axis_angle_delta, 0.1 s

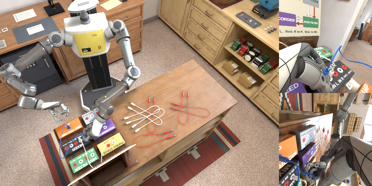R 671 -261 189, 74 38 -54, -46 89 0, 12, tips 17 31 122, 18 71 124, 7 47 80, -11 43 71. L 775 -180 89, -9 -77 -63, -99 15 -5, 1, tips 18 -38 122, 19 -62 123, 7 -48 69, -11 -46 61. Base. Camera 1316 14 1288, -53 17 -83, 28 96 2

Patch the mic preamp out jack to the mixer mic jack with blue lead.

right position: 0.1 0.0 0.0; gripper: 1.2; thumb: 0.1 0.0 0.0; index: -0.1 0.1 -0.1; middle: 0.0 0.0 0.0; ring: 0.0 0.1 0.0
left position: 0.1 0.0 -0.6; rotation: 0.34 -0.90 0.29 0.2; gripper: 0.0; thumb: 0.5 -3.6 -2.1; index: 0.7 3.0 -2.3; middle: 0.0 0.0 -0.1; ring: 0.0 0.0 0.0
base: 0.0 0.0 0.0
